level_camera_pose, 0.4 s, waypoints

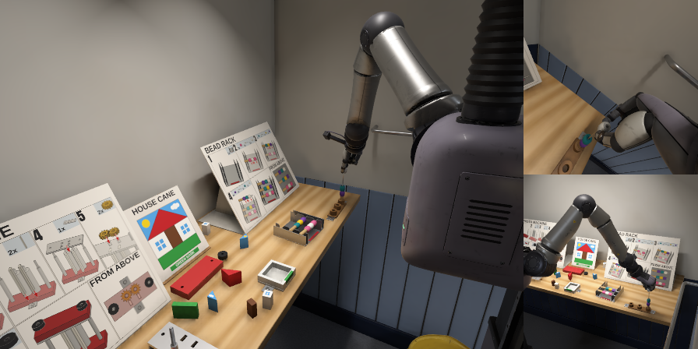R 282 378 1011, -22 97 14, 53 0 85, 7, tips 13 24 104, 14 49 106, 6 37 56, -8 35 49. Base. Camera 522, -1 36 93, 100 2 0
R571595503478597514553500585007t500500500i500500500m500500500r500500500 B500500500

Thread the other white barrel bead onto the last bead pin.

R570598503478597514553500585000t501506499i501494498
